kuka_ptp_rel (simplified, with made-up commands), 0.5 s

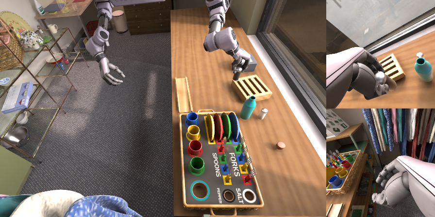R joints -59 3 139 40 -40 15, 176 -156 273, 9 72 -69, 96 -25 -14, 26, tips 15 26 125, 22 67 125, 5 67 125, -13 68 122, -33 68 109. L joints -37 30 127 -8 -106 120, 180 469 267, 0 0 -100, 28 -96 0, 25, tips 15 -28 124, 22 -67 125, 5 -68 125, -12 -43 56, -28 -41 50. Torso joints 712. Base. Camera 893 116 851, -64 -6 -77, 2 100 -9

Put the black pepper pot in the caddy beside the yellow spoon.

R: PTP_REL {A1 -0.09, A2 0.16, A3 0.01, A4 0.01, A5 0.13, A6 0.09}
R: GRIP(25.8)
L: PTP_REL {A1 -0.02, A2 -0.15, A3 0.01, A4 -0.12, A5 0.02, A6 -0.09}
L: GRIP(9.9)
L: SET_thumb({thumb_x 1.5, thumb_y 0.6, thumb_z 0.6})
SET_base({forward 26.6, left 130.6, turn_left -17.27})
